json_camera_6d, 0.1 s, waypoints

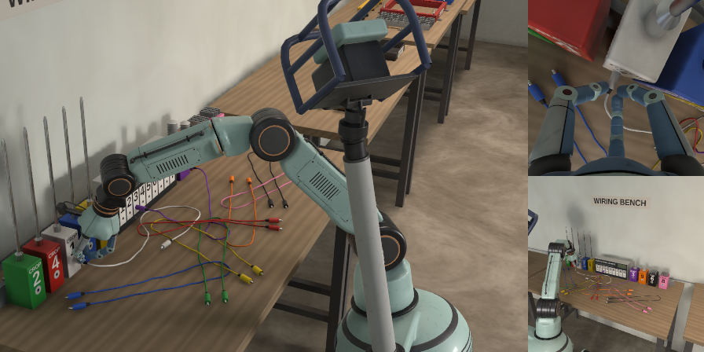R -420 186 1723, -40 74 54, 44 -37 82, 10, tips 0 -20 145, 7 6 144, -8 7 142. Base. Camera 1005, 3 -89 -45
{"arm": {"position": [-0.420, 0.186, 1.723], "rotation": [-0.807, -0.563, 0.177, 0.436, -0.366, 0.822], "gripper": 0.010, "thumb": [0.000, -0.020, 0.145], "index": [0.007, 0.006, 0.144], "middle": [-0.008, 0.007, 0.142]}, "base": [0.000, 0.000, 0.000]}

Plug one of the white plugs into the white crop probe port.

{"arm": {"position": [-0.391, 0.164, 1.721], "rotation": [-0.888, -0.455, 0.066, 0.283, -0.426, 0.859], "gripper": 0.022, "thumb": [0.000, -0.021, 0.146], "index": [0.017, 0.011, 0.145], "middle": [-0.016, 0.010, 0.144]}, "base": [0.000, 0.000, 0.001]}
